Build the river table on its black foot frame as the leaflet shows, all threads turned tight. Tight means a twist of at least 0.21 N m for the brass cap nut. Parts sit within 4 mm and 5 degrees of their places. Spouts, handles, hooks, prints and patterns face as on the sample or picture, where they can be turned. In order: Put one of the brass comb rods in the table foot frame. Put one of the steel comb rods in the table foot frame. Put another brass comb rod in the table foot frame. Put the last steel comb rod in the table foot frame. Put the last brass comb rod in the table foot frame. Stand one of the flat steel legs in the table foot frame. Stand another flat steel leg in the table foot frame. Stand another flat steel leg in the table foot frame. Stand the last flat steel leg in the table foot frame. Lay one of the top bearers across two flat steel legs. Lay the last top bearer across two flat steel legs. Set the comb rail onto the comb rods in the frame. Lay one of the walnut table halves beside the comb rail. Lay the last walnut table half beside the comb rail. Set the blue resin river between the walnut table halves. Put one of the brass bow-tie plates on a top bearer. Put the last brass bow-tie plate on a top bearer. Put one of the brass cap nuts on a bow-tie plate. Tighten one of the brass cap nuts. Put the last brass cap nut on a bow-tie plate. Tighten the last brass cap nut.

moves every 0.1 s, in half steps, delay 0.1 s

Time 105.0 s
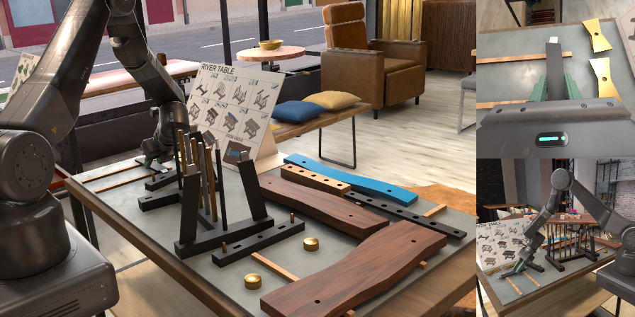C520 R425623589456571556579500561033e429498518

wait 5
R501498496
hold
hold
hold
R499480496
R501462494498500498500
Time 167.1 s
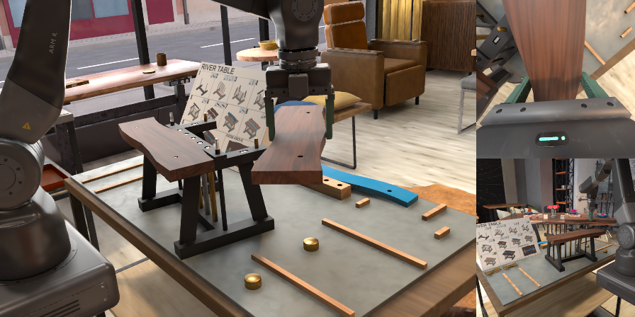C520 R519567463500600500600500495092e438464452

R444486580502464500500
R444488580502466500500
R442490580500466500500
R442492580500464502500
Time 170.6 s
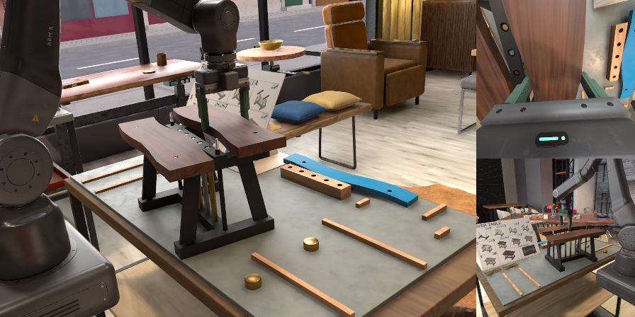C520 R486575511499600500586501552092e424462468

R498508498
R498504498
hold
hold
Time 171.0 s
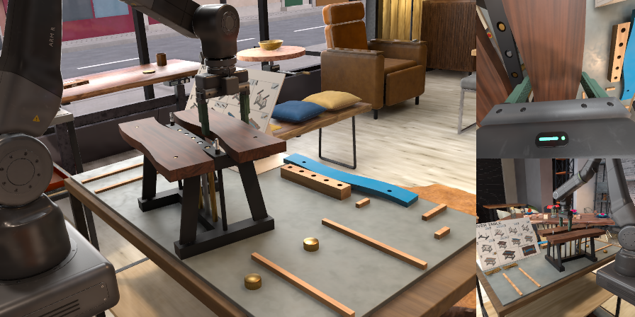C520 R486577511499600500586501552092e425463469

hold
R500496500
R500498500
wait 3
R498494498
hold
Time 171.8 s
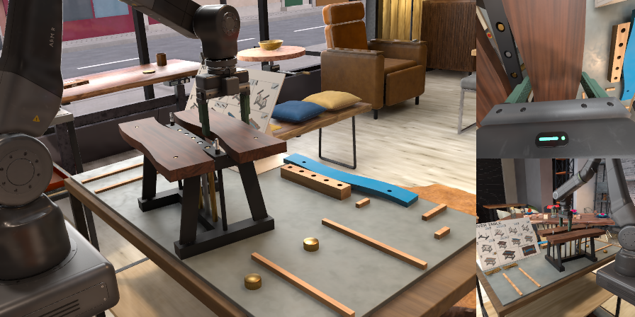C520 R486577511499600500586501552092e425463469

hold
hold
R498500498502500500510
hold
R498498498500500500500
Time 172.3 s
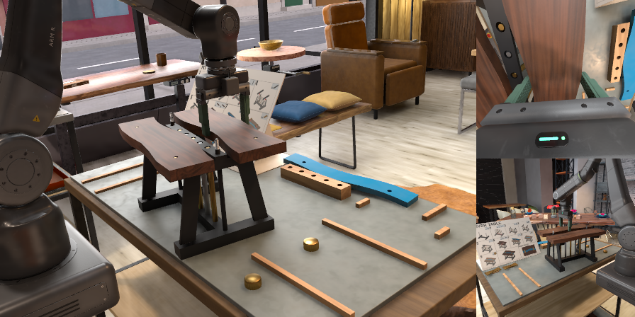C520 R486577511499600500586501552092e425463469

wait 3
R500498498
hold
hold
R498484498
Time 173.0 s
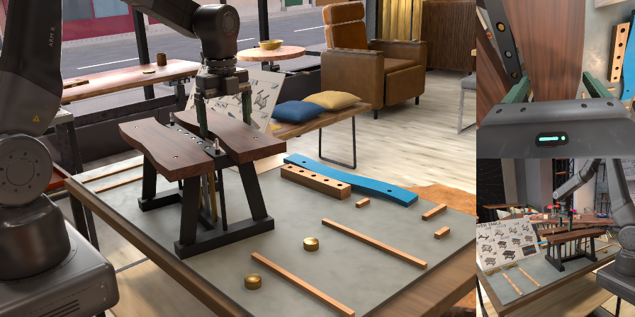C520 R486577511499600500586501552102e425463469

R500466498500500500460
R508454501500500500460
R521452503500500500460
R546462511500498500500
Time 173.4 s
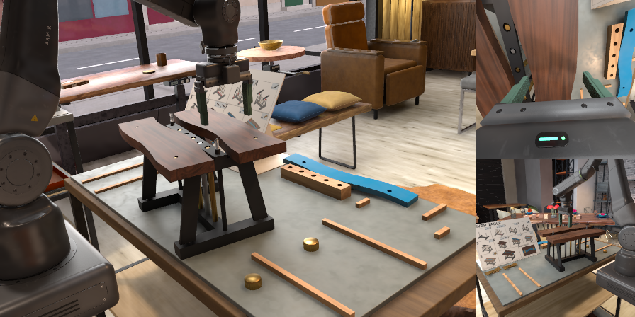C520 R488568511499600500586501552085e424462466

R572476517500494500470
R588494521502492500500
R594506522502490500500
R594512522502488502500
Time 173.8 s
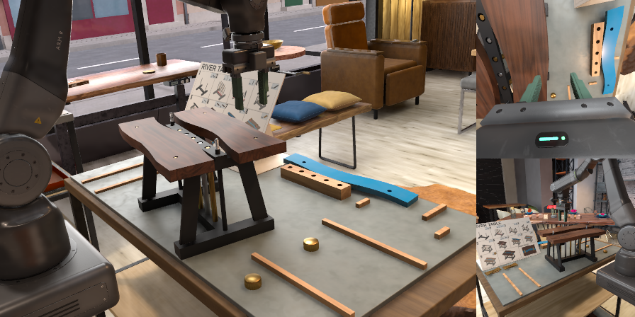C520 R507566516499600501583501556055e435468472

R595518524502486502500
R594522522502488500500
R593526522502488500500
R591530522502488500500
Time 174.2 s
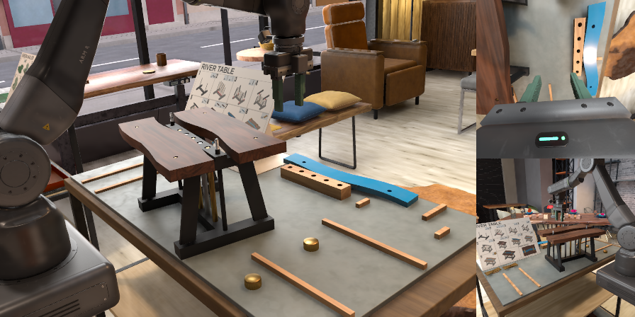C520 R526570520497600502577501563055e448477479

R588538521502488500500
R584546519504486497500
R580554520504486497500
R572564517502488500500
